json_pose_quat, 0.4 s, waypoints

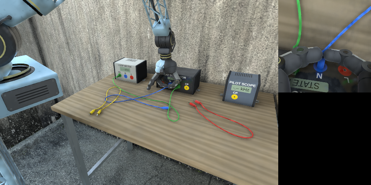R 754 -94 37, 8 -3 -100, -36 93 -5, 0, tips 0 -16 159, 30 106 171, 0 8 160, -30 106 171. Camera 14 -661 489, 60 66 -46, 72 -69 -5
{"arm": {"position": [0.754, -0.094, 0.037], "rotation": [0.036, -0.187, 0.982, -0.020], "gripper": 0.000, "thumb": [0.000, -0.016, 0.159], "index": [0.030, 0.106, 0.171], "middle": [0.000, 0.008, 0.160], "ring": [-0.030, 0.106, 0.171]}}

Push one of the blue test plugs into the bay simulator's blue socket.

{"arm": {"position": [0.755, -0.096, 0.035], "rotation": [0.036, -0.188, 0.981, -0.020], "gripper": 0.007, "thumb": [0.000, -0.019, 0.157], "index": [0.030, 0.117, 0.162], "middle": [0.000, 0.015, 0.159], "ring": [-0.030, 0.118, 0.162]}}
